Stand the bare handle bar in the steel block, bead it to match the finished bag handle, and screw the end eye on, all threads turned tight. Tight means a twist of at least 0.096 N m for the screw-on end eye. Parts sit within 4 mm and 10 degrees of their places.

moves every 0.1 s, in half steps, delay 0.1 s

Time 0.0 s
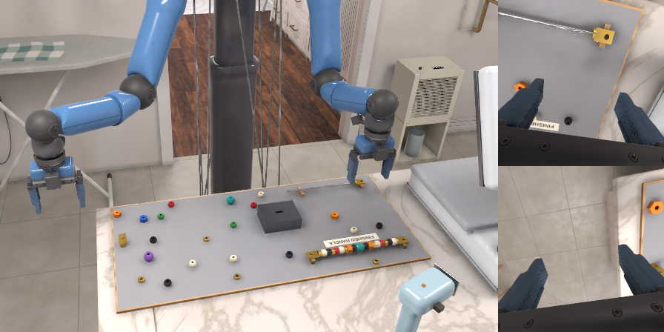C534 R390706502500600500597500525094e431659570 L591706539500600500597500525094e569669613

hold
B501496500
B502484499
B504470498
B506460497
B508455496
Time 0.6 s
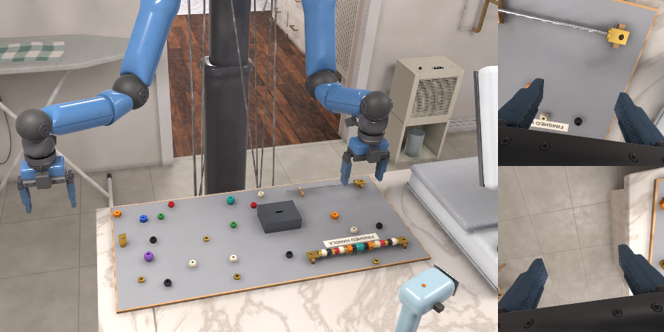C534 R383705499499600500597501525094e424659568 L584706536499600500597501525094e562669610

B508454496
B506460497
B504472498
B502487499
hold
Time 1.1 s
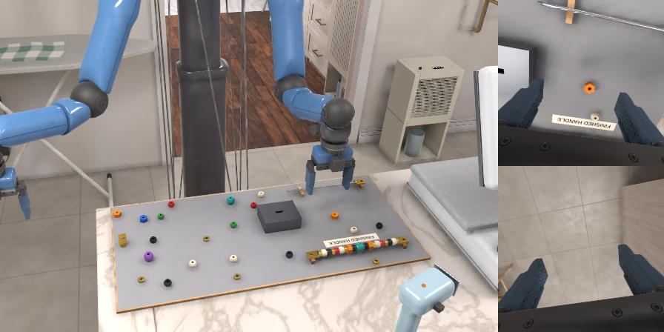C534 R359707491501600500597499524094e402659559 L560706525501600500597499524094e541669600

hold
hold
hold
hold
hold
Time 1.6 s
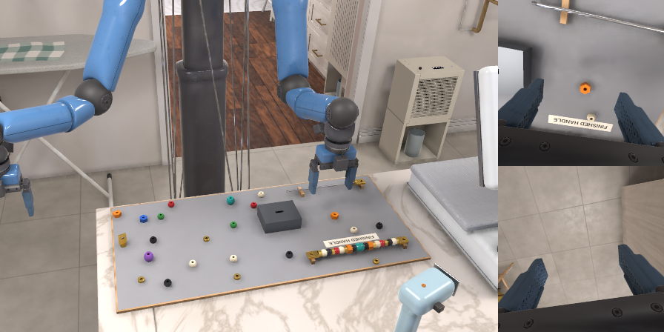C534 R361706492500600500597500524094e402659559 L563706526500600500597500524094e541669600

hold
hold
hold
R510492501498504500460 L502496502500504498460
R516490497496508498460 L502492502500508494460
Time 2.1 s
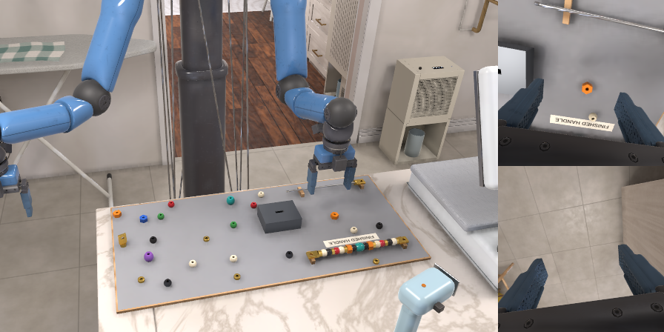C534 R361706492500600500597500523094e402659559 L562706526500600500597500524094e540669600

R532492494496514496460 L504488506499514490460
R552492493494520494500 L509488513499520488500
R564492493492522494500 L515490517501524486460
R568494494492524492460 L519494521503524486463
R568498494493526490466 L519498523503524484500
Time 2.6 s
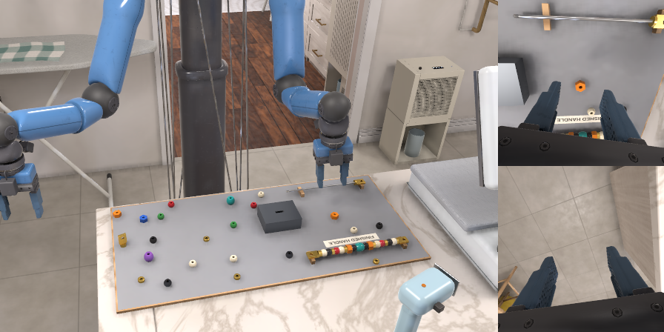C534 R373704490504600494600497507059e407662562 L565703529511599499599489506046e539670603

R569500492493524490500 L517500521505526484500
R569502492495524490500 L515500521507526484500
R567502492497526488500 L515500521507524486500
R567502492497526486500 L515502521507524486500
R569502492497524486500 L517502521509524484500
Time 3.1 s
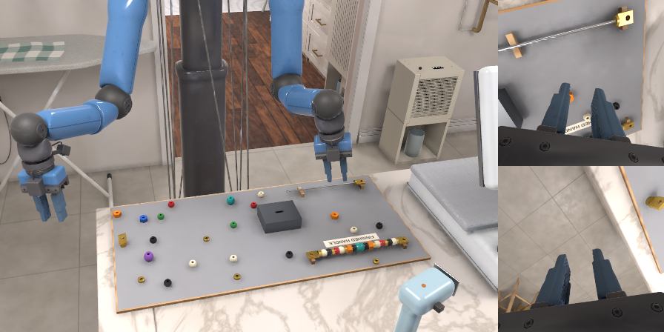C534 R392704488512598487597486482032e414666567 L569703535525597500595476481030e537671608

R569502492497524486500 L517504523511524485500
R568504494497526486500 L517504521511524487500
R568504494499526484500 L515504521513524487500
R568504494501524484500 L515504521515524487500
R567504492501524484500 L515504521515524487500
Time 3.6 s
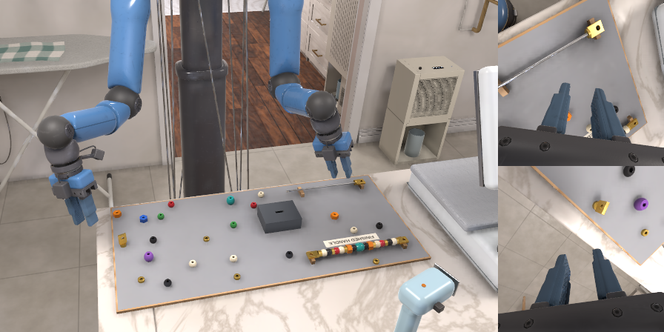C534 R412705486521596481587473459032e419668572 L574704541538593503584467457030e536672614

R567504492501526482500 L515506521515524487500
R568504494503526482500 L515506521517524489500
R568504494505526482500 L515506521519524489500
R568504494505524482500 L515508523519524489500
R568506494507524480500 L515508521521524489500
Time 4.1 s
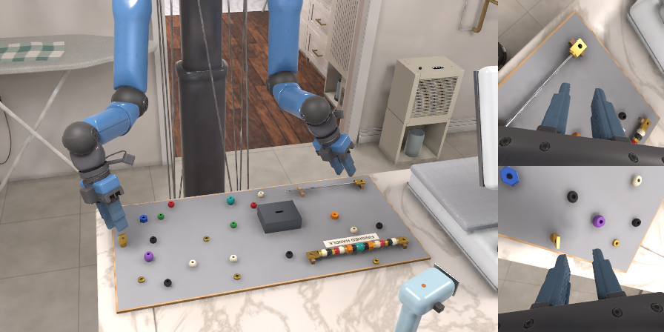C534 R431706484531592477569462439032e424669574 L578706547549587507567467433030e534673619

R568506494507526480500 L515506521521524489500
R568506494507526480500 L515506521523524489500
R566506494509524480500 L513508521525524489500
R566506494511524481500 L513510519525522491500
R568506494511524481500 L513510519525522491500
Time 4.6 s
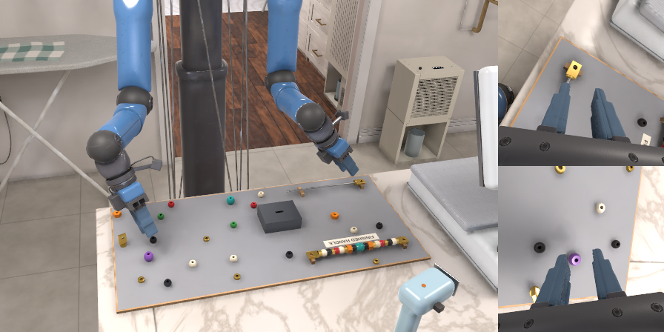C534 R450708482542588476544457421032e427669575 L582708553560579513546479414030e533673623

R568506494513524481500 L513512519525522491500
R566506494513524481500 L511512517524520493500
R566506496515524481500 L507512510522518495500
R568506496515524481500 L504510506516514497500
R568506494515524481500 L502506504510508499500
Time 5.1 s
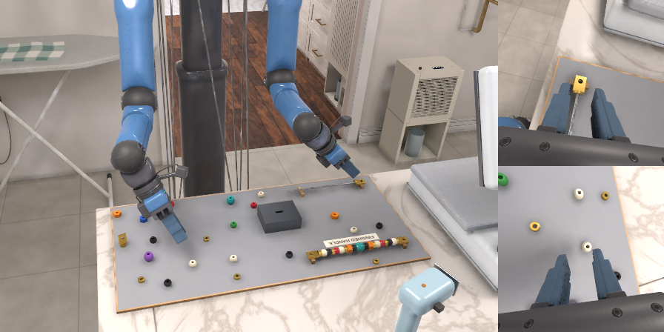C534 R469710480552582476516464408032e430669573 L585712557567572517527497404030e533673625

R566508494517522481500 L500504502504504498500
R566508496519522479500 L500500500
R566510496521524479500
R566512496521522481500
R564512495521522483500
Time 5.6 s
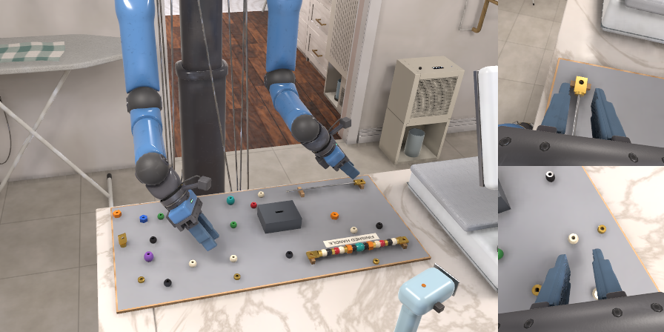C534 R488713478562576478489481402032e435667570 L585712557569571517525500403030e533673626

R558512495521520483500
R546514497517516485500
R532512496513512491500
R516508499506506494500
R506502500502502498500
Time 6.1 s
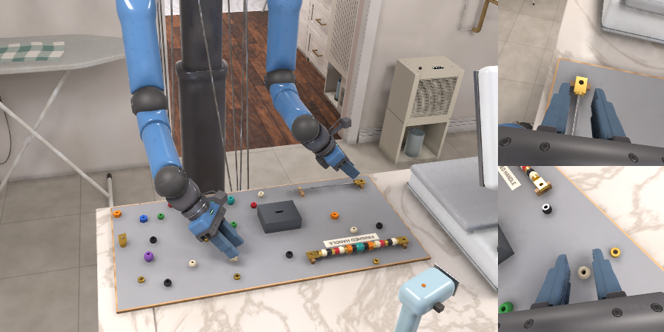C534 R501717477568571481473499404032e439665565 L585712557569571517525500403030e533673626

R500502500500502500500
R500500500
hold
hold
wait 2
R498498500
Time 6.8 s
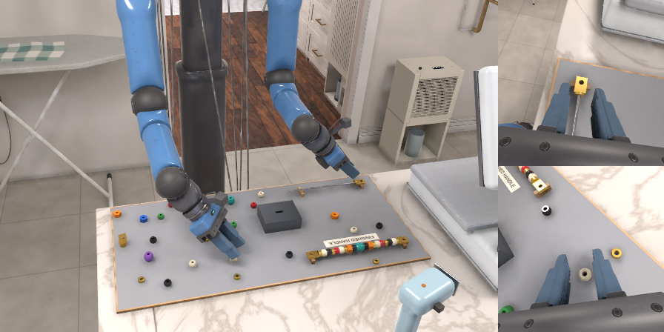C534 R502717477568571480472500404032e439665565 L585712557569571517525500403030e533673626

hold
hold
hold
L500512500
L498524498
L498536498
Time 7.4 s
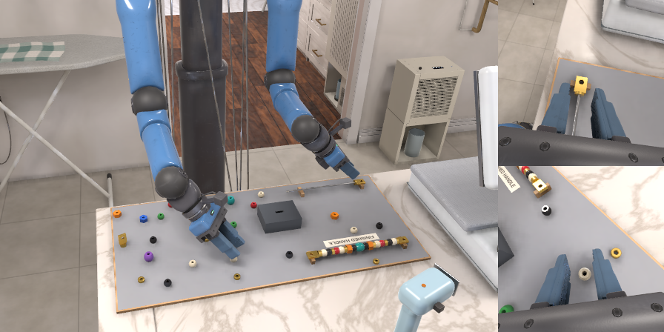C534 R502717477568571480472500404032e439665565 L585714557569571518525500403030e533673626

L500542500500502502470
L500536500
L500526500500500500500
L500514500
L500504500
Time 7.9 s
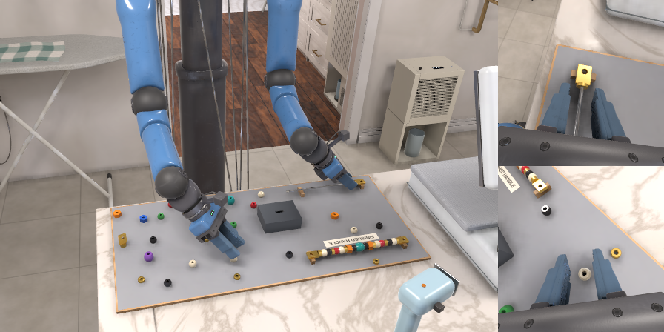C534 R502717477568571480472500404032e439665565 L585723557568571517524500403030e533673625

hold
hold
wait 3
L500498500
L500492500
L500484500
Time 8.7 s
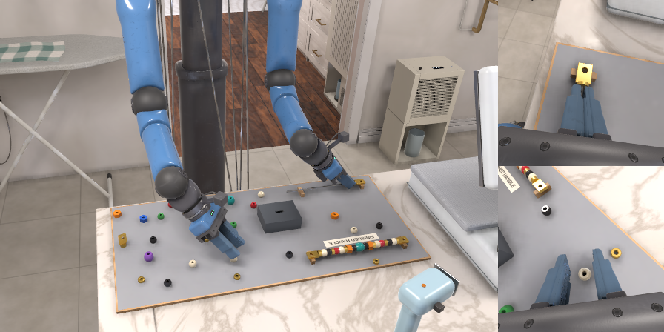C534 R502717477568571480472500404032e439665565 L585724556569571517524500403004e533673625

L500474500
L498464500496498500500
L496460498488496499500
L490462493482494501500
L483468487476492501500
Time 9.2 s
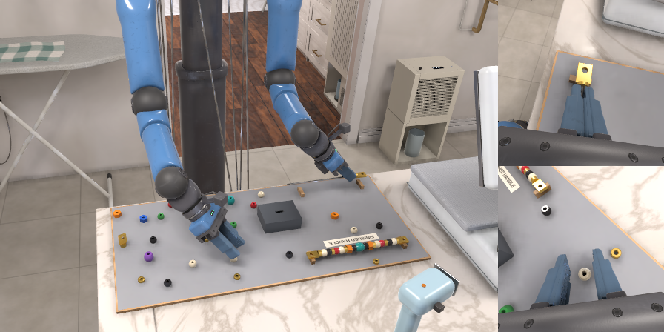C534 R502717477568571480472500404032e439665565 L585716556568572515526496403004e533673626

L479474481470490500500
L475478479468488502500
L471482476468488504500
L469484476468488506500
L469486476468488508500
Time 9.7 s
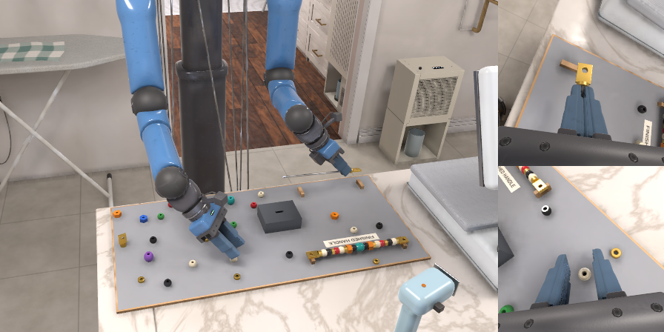C534 R502717477568571480472500404032e439665565 L579709551566575501535470411004e532673629

L469488476468488508500
L467488476470488508500
L467488476469486510500
L467490476469486512500
L467492476471488512500
